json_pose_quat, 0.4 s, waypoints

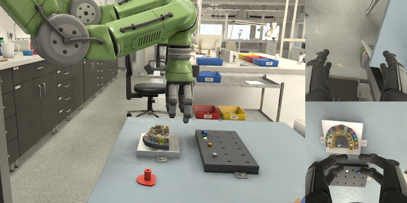R 443 -9 80, 0 0 -100, 4 100 0, 23, tips 18 -25 131, 18 14 131, -18 16 131, -18 -41 143. L 453 333 157, 0 0 -100, 0 -100 0, 126, tips 18 74 147, 18 -74 147, -18 -74 147, -18 74 147. Base. Camera 307 -755 298, 9 97 -24, 100 -9 2
{"right": {"position": [0.443, -0.009, 0.080], "rotation": [0.000, -0.021, -1.000, 0.001], "gripper": 0.023, "thumb": [0.018, -0.025, 0.131], "index": [0.018, 0.014, 0.131], "middle": [-0.018, 0.016, 0.131], "ring": [-0.018, -0.041, 0.143]}, "left": {"position": [0.453, 0.333, 0.157], "rotation": [0.000, -1.000, 0.000, 0.000], "gripper": 0.126, "thumb": [0.018, 0.074, 0.147], "index": [0.018, -0.074, 0.147], "middle": [-0.018, -0.074, 0.147], "ring": [-0.018, 0.074, 0.147]}, "base": [0.000, 0.000, 0.000]}

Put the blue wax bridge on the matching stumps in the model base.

{"right": {"position": [0.475, 0.000, 0.078], "rotation": [0.001, 0.227, -0.974, 0.000], "gripper": 0.013, "thumb": [0.018, -0.016, 0.131], "middle": [-0.018, 0.014, 0.131], "ring": [-0.018, -0.023, 0.131]}}
